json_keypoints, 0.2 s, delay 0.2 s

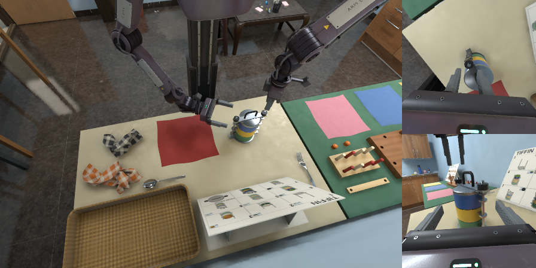R 283 28 126, 52 86 0, 86 -52 0, 110. L 332 177 224, 0 0 -100, 84 -54 0, 33. Base. Camera 762 -223 844, -49 13 -86, 24 97 1
{"right": {"points": [220.8, -75.1, 126.0, 227.4, 61.3, 125.6, 338.6, -6.2, 125.8]}, "left": {"points": [332.5, 176.8, 344.4, 354.6, 162.8, 224.4, 310.3, 191.2, 224.5]}, "base": [0.0, 0.0, 0.000]}

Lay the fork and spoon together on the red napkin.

{"right": {"points": [232.3, -99.7, 139.4, 251.5, 26.6, 128.5, 330.0, -17.3, 129.8]}, "left": {"points": [346.9, 187.4, 343.6, 373.5, 174.3, 223.6, 320.0, 200.6, 223.7]}}
